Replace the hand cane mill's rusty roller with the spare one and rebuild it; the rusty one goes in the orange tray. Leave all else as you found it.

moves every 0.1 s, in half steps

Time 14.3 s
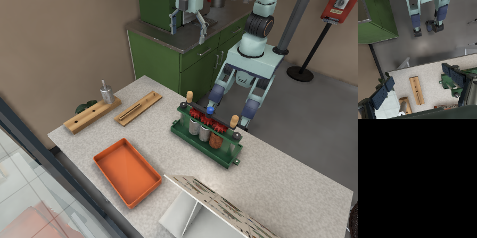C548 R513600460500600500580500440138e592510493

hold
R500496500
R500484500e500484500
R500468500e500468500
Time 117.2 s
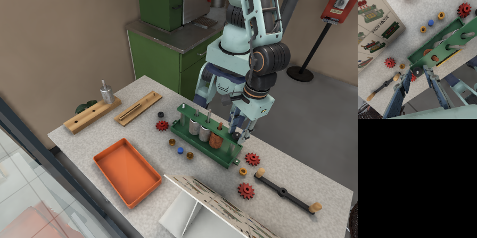C548 R554629350500600500464500593040e535500412

R500500500500618500500
R500500500500614500500
R500500500500614500500
R500500500500616500500
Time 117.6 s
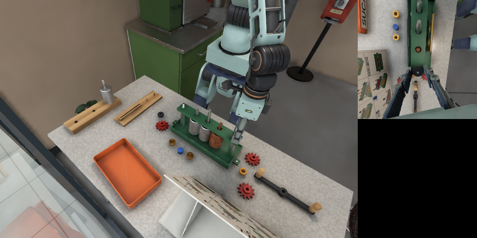C548 R554630350500600500549500587040e543497411

R500500500500616500500
R500500500500614500500
R500500500500616500500
R501500499499616501500
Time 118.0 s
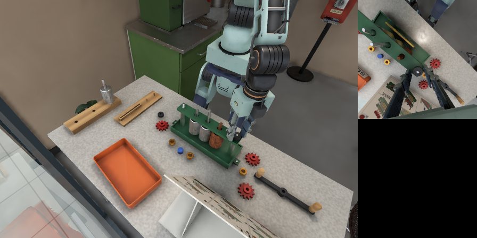C548 R554630350500600501598500518040e551496410

R501500499499616501500
R500500500499616499500
R499502501499616499500
R499502501500616500500
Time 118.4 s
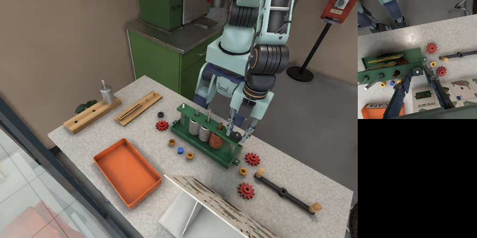C548 R554630350500600500576500435040e558495409

R501500499500614500500
R501500499500614500500
R500500500499616499500
R500500500499616499500
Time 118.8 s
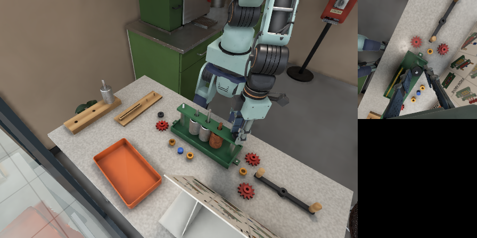C548 R554630349500600500511500401040e565495408

R499500501500616500500
R500502500500616500500
R501502501500616500500
R501502501501614499500
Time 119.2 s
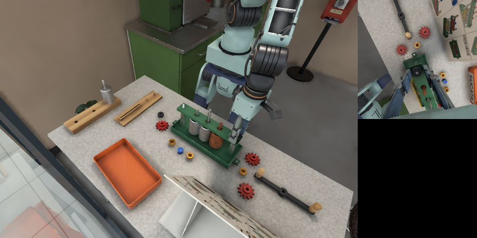C548 R554630350500600500422500437040e572496407

R500500500500614500500
R499500499500614500500
R501502501500616500500
R500500500500590500500
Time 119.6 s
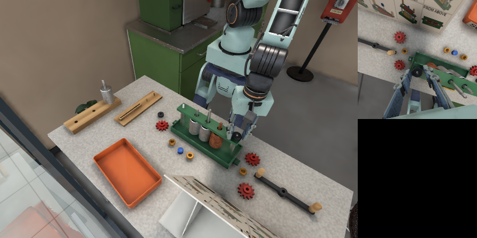C548 R554630350500600500401500516040e580498406

R500500500500542500500
hold
R500500500500500500500
hold
R500500500500500500482
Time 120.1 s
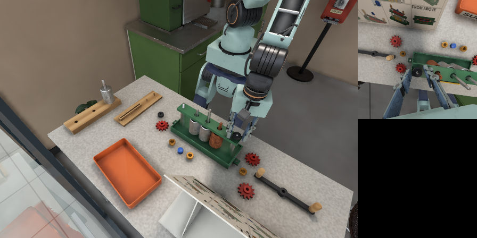C548 R554630350500600500404500527040e582498406

hold
hold
R500500500
hold
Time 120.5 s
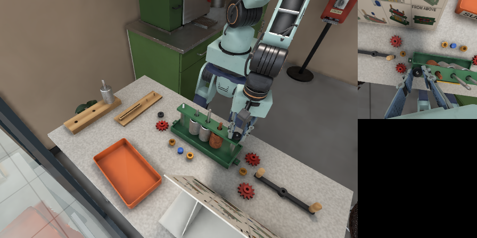C548 R554630350500600500404500527029e582498406

R500500500500500500492
R500500500500474500500
R500500500500426500500
R500500500500394500500
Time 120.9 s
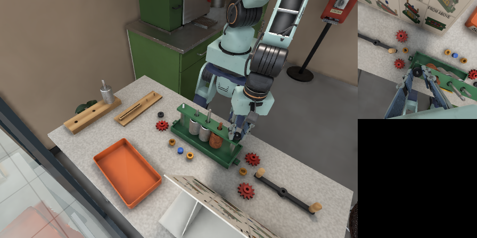C548 R554630350500600500400500501029e579497406

R500500500499386501500
R500500500499386501500
R497500500499384501500
R497500500501382501500
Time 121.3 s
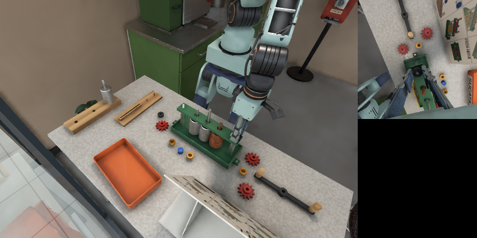C548 R555630350500600500443500418029e572496407

R497500500500384503500
R497500497499386501500
R497500497500384500500
R497500497500384500500
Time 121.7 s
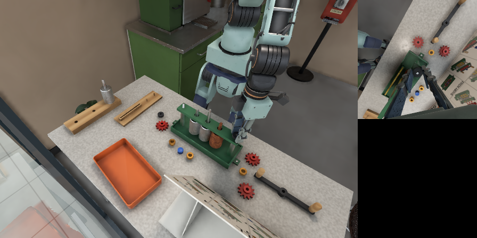C548 R555630350500600501527501404029e565495408

R496500496500384500500
R496500496500384500500
R496500496500384500500
R497500494499384501500
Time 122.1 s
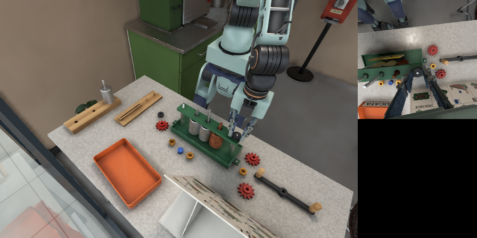C548 R555630350500600501591500459029e558495409

R497500494499384501500
R499500493499384501500
R499500493499384501500
R499500493499384501500
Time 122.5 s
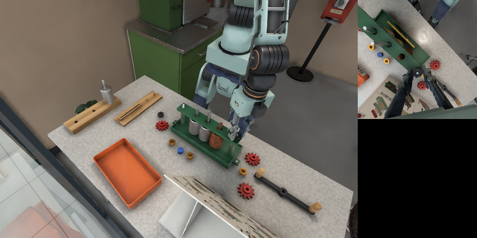C548 R554630350500600501590500544029e551496410

R500500494499382501500
R500500494500384500500
R500500494500386500500
R502500496500386500500
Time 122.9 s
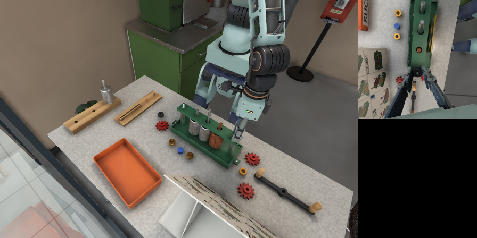C548 R554630350500600501524499597029e543497411

R502500496500384500500
R502498496500384500500
R503496497500382500500
R503496497501384499500
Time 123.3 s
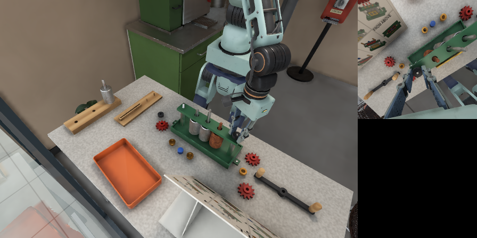C548 R554630350499600500440500580029e535500412

R501494499501384499500
R501494499500386500500
R501494499500382500500
R501494499500408500500
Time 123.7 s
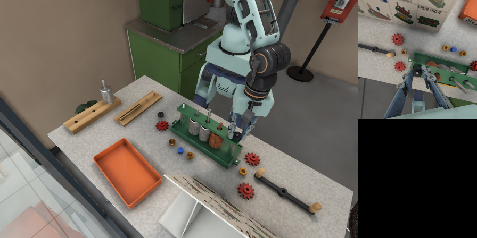C548 R554630349500600500401500517029e526504412

R500494500500456500500
hold
hold
R500494500500500500511
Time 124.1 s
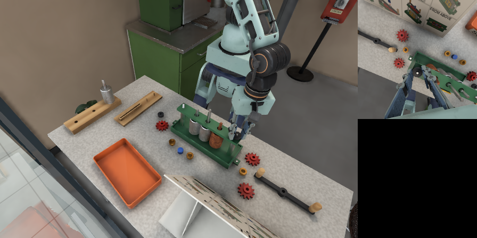C548 R554630349500600500400500497029e524506412

hold
hold
hold
R500502500500508500500
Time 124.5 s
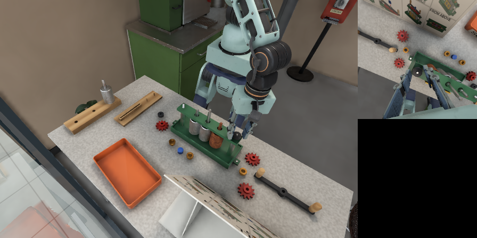C548 R554629349500600500400500498040e524505413

R500502500500550500500
R501502501500594500500
R501500501500612500500
R500500500499614499500
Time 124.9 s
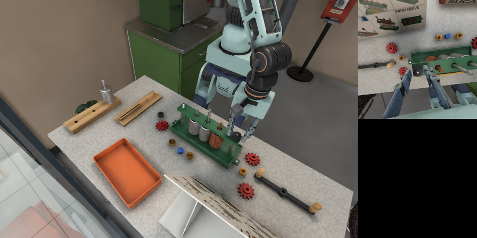C548 R555629349500600500415499552040e530502412

R499500499499616499500
R500500500500616500500
R500500500500614500500
R500500500500614500500
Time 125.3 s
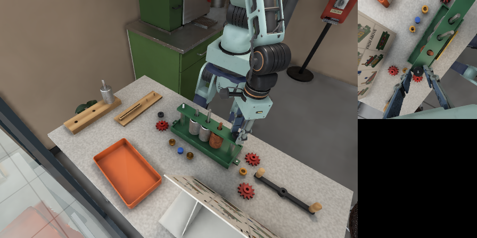C548 R554629349500600500485500599040e539498411

R499498501500616500500
R500500500500616500500
R500500500500616500500
R500500500500616500500
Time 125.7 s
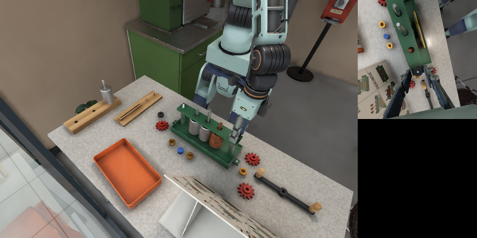C548 R554629349500600500575500567040e547496411

R500500500500616500500
R500500500499616499500
R500500500499614499500
R501500501500614500500
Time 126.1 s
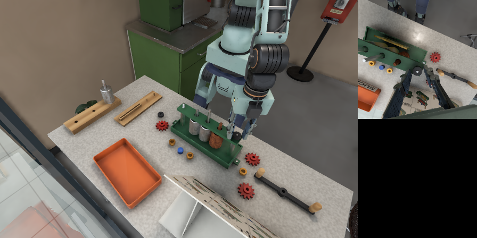C548 R554629349501600500600499496040e554495410

R501500501500616500500
R500502500500616500500
R500502500500616500500
R500500500500616500500
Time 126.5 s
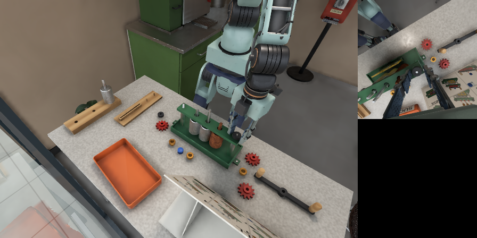C548 R554630349500600500552500414040e561495409

R500500500500616500500
R500500500500616500500
R500500500499614499500
R500500500499616499500
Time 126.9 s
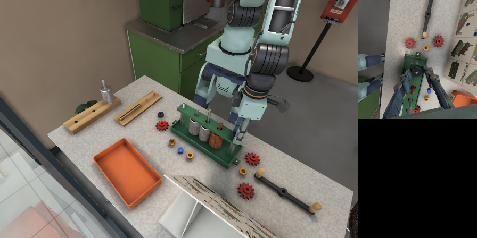C548 R554630349500600500467500405040e568495408

R500502500500616500500
R500502500500616500500
R500502500500616500500
R500500500500616500500
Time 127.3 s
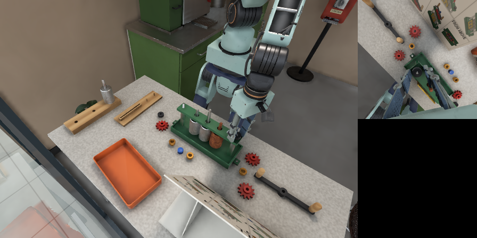C548 R554630350500600500406500465040e576496407

R500500500500614500500
R501502501500608500500
R501500501500568500500
R500500500500522500500
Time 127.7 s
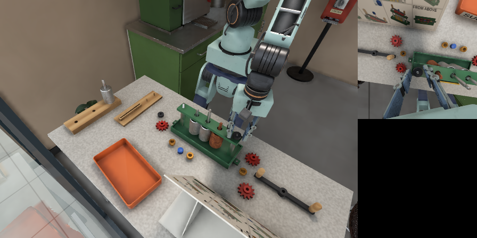C548 R555630350500600500404500527040e582498406

hold
hold
R500500500500500500482
hold
hold
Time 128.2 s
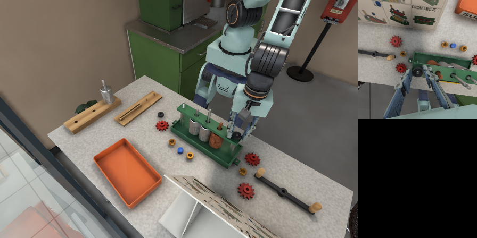C548 R554630350500600500404500527037e582498406

hold
R500500500
hold
R500500500500492500492
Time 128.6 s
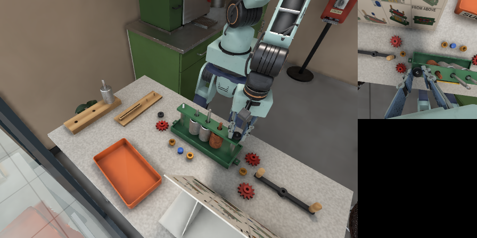C548 R554630350500600500404500527029e582498406

R500500500500450500500
R500500500500406500500
R500500500500388500500
R500500500500386500500
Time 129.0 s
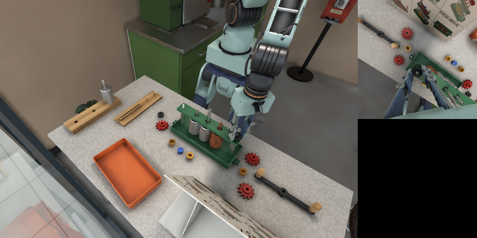C548 R554630350500600500405500470028e577497407

R499500499500384500500
R499500499500384500500
R499500499499382501500
R499500499499384501500
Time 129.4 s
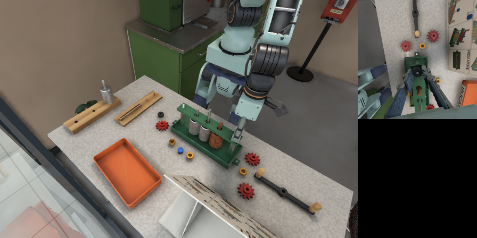C548 R555630350500600500462500407028e570495408

R497500497499384501500
R497500497500384500500
R497500497500384500500
R497500497499384501500
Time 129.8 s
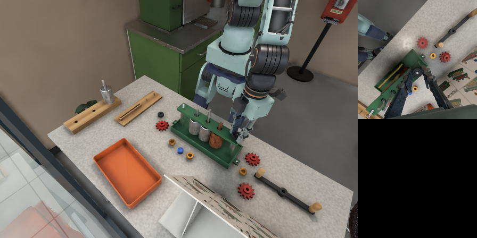C548 R555630350500600501547500412028e563495409

R497500494499384501500
R497500494499384501500
R497500494499384501500
R497500494499384501500
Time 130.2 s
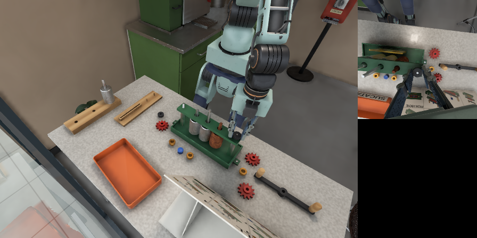C548 R554630350500600500598500480028e556495410

R499500493500384500500
R500500494499384501500
R500500494499384501500
R500500494500384500500
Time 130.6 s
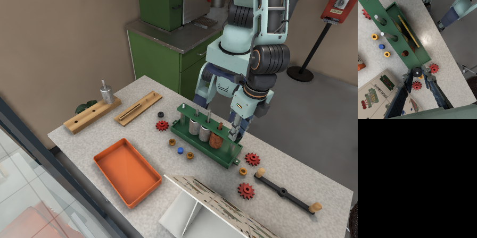C548 R554630350500600501585500553028e549496410

R500500494500384500500
R502500496499384499500
R502500496499384499500
R502498496500384500500
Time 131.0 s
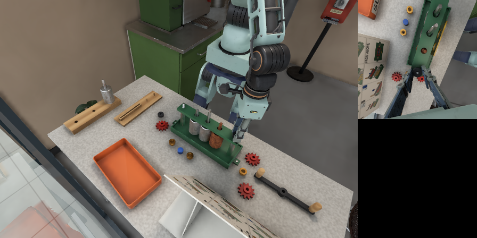C548 R554630350500600500501500600028e541498411

R503496497500384500500
R503496497500384500500
R503494497500386500500
R501494499500384500500
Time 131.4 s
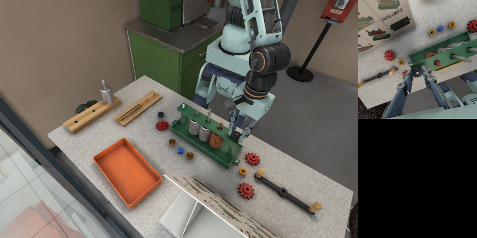C548 R554629350500600500424500565028e533501412

R501494499500384500500
R501494499500392500500
R501494499500432500500
hold
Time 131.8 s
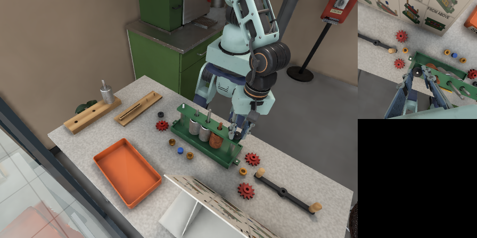C548 R554629349500600500400500498028e525505413

hold
R501494499500500500500
hold
hold
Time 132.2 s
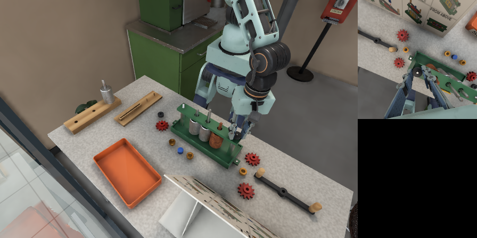C548 R554629349500600500400500496028e524505412

R500494500500502500511
hold
hold
hold
